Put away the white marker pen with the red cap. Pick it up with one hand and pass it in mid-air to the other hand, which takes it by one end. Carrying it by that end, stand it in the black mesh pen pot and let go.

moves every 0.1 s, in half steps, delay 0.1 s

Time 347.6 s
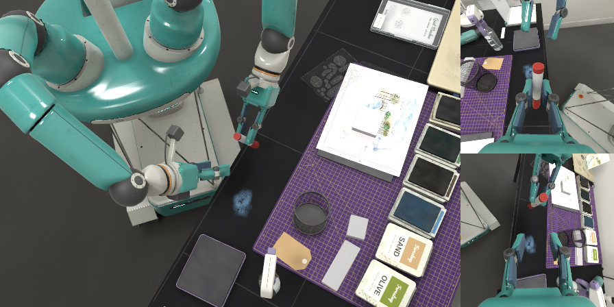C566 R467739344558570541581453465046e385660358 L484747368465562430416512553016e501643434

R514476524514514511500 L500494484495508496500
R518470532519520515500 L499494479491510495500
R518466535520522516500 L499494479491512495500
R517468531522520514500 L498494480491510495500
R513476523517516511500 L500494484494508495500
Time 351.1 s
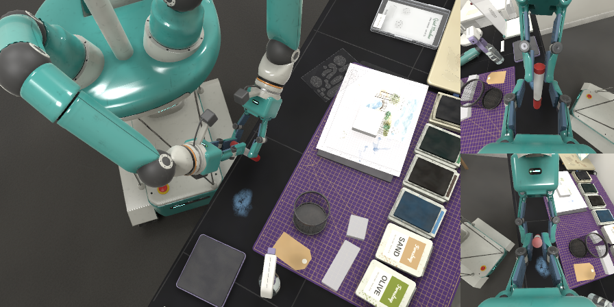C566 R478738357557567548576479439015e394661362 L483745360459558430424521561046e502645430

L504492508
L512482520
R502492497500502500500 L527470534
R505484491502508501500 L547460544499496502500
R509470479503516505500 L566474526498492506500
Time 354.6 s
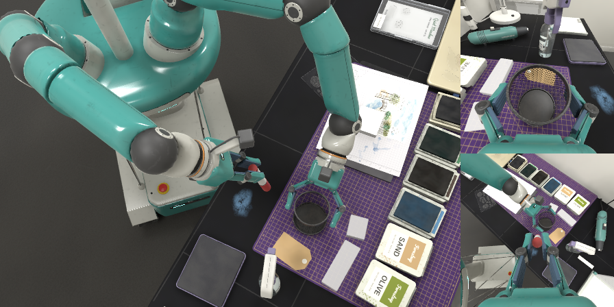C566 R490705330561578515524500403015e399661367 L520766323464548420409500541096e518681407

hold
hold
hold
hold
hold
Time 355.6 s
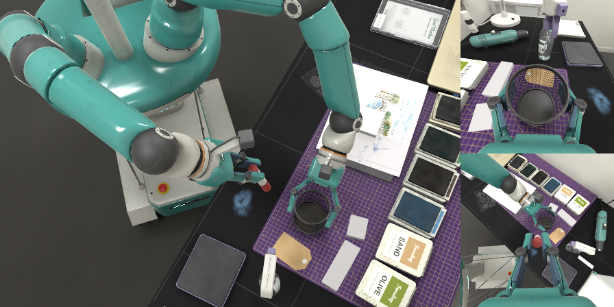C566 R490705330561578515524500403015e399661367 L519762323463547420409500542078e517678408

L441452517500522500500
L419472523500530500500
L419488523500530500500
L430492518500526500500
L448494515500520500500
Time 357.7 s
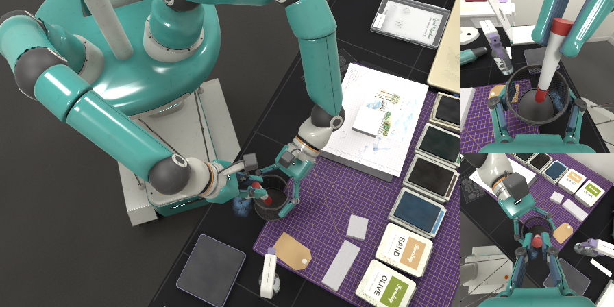C566 R490732330561578515525500403015e400666363 L496753329442548434426501567078e512668408

R500518503
R500514503
R499508502
hold
hold
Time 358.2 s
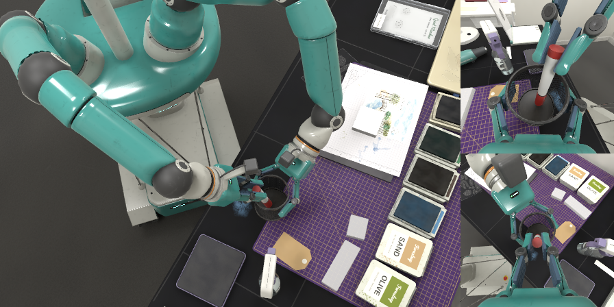C566 R490737330561578515524500403015e400668362 L496753329442548434426501567078e512668408

hold
hold
hold
R500494503
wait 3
R499498502502500501530
hold
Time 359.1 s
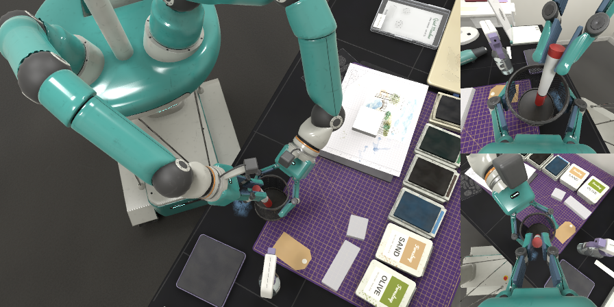C566 R490737330561578515524500403015e400668362 L496753329442548434426501567078e512668408

R500498500500500500500
hold
hold
hold
R496488502
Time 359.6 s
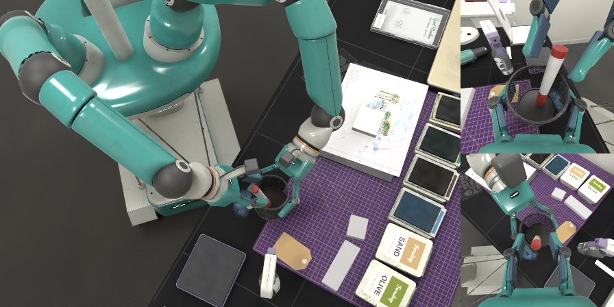C566 R490737330560578515525500403046e400668362 L496753329442548434426501567078e512668408

R493476499
R487458497
R478438496
R474426495 L507496501500498500500
R474426495 L521498496500492500500
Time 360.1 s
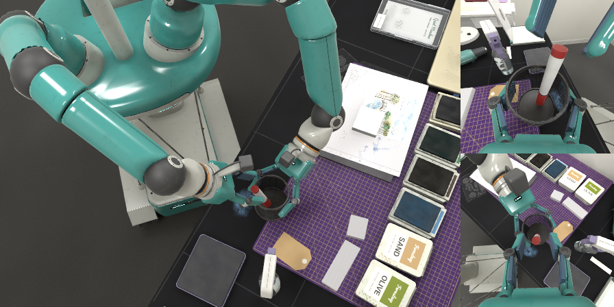C566 R488729329560578515524500403046e397664363 L496753329441548434426501567078e512668408

R478436496 L541500489500484500500
R485454496 L562500483500476500500
R493474499 L577506479500472500500
R497488500 L587516477500468500500
L575530482500472500500
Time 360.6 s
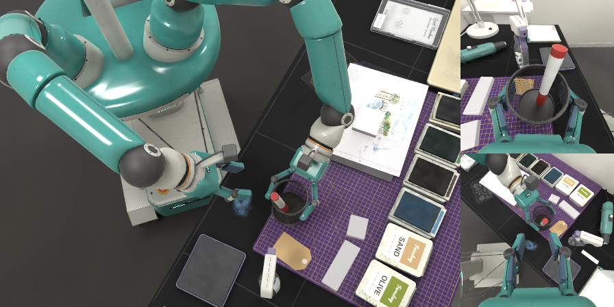C566 R483715328560578515524500403046e393658365 L508754326453548426416500554078e514671409

L543544491500482500500
L517546498
R499498502 L503534500
L500516500
L499504502
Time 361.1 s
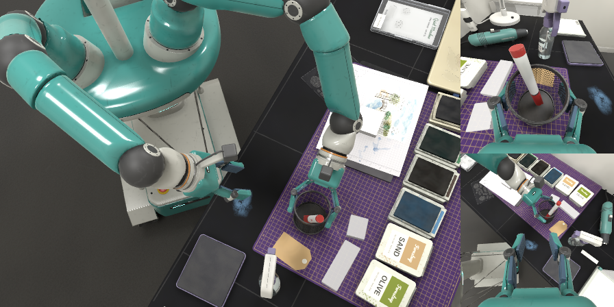C566 R483715328560578515524500403046e393658365 L519765323463548420409500542078e518680407

hold
hold
L499498502500500500518
hold
hold
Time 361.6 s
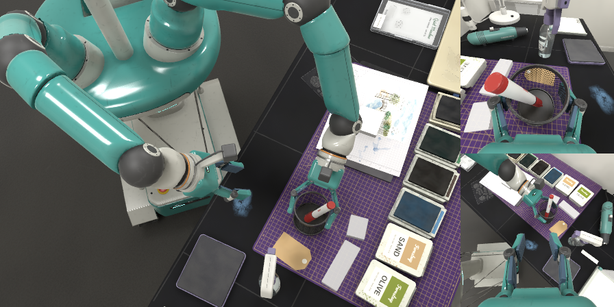C566 R483715328560578515524500403046e393658365 L519766323464548420409500542079e518681407

hold
hold
hold
L502498504
L508496519
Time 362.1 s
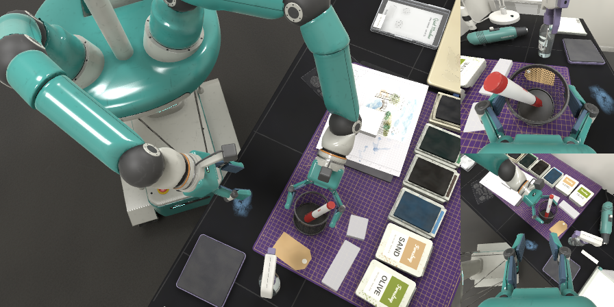C566 R483715328560578515525500403046e393658365 L519766323463548420409500542096e518681407

L516494538
L526490558
L532482573
L533462572
L527446562
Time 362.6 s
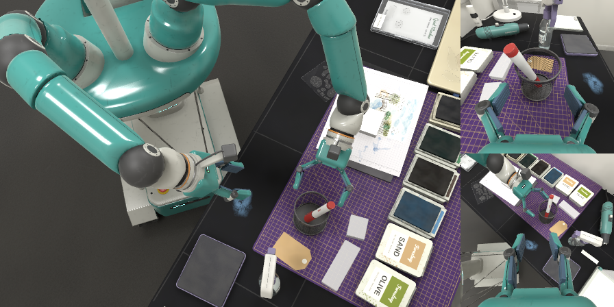C566 R483715328560578515525500403046e393658365 L526763336464548420409500541096e521678414

L517448544
L509460525
L504478511
hold
hold
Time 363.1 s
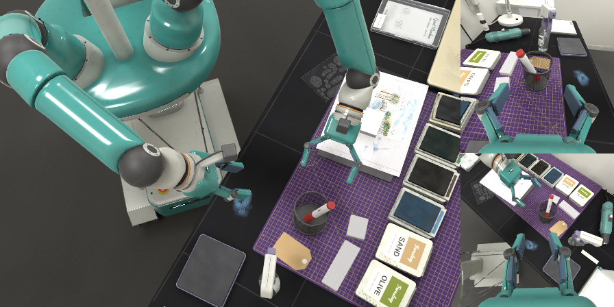C566 R483715328560578515525500403046e393658365 L529754345464548420409500542096e520669423

hold
hold
hold
hold
hold
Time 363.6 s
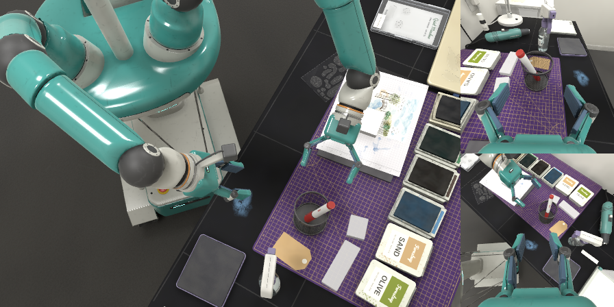C566 R483715328560578515524500403046e393658365 L529754345463548420409500542096e520669423

hold
hold
hold
hold
hold
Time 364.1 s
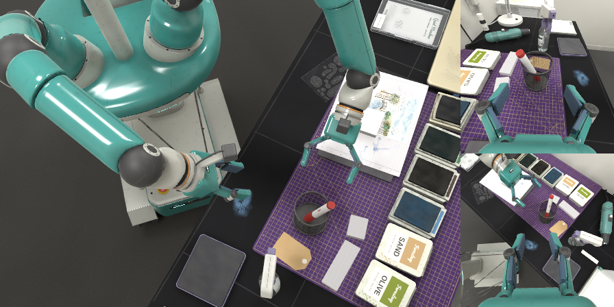C566 R483715328560578515524500403046e393658365 L529754345463548420409500542096e520669423

done
